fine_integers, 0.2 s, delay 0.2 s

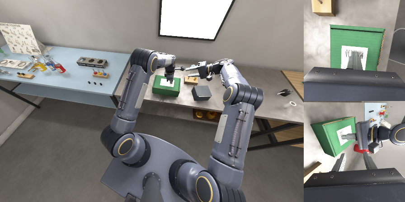R 670 31 222, 0 86 -52, -12 51 85, 50. L 644 136 100, 15 -18 -97, -97 -24 -10, 0. Base. Head 25 57. Camera 38 30 733, 49 23 -84, 43 -90 0
66980,3124,22207,-1646,26754,15111,4995,64407,13572,10018,24081,-19122,3475,0,0,0,0,4407,9993

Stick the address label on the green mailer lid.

67034,3056,22287,-1661,26759,15110,4995,64402,13756,9728,24075,-19117,3521,0,8,15,-3,4404,9993
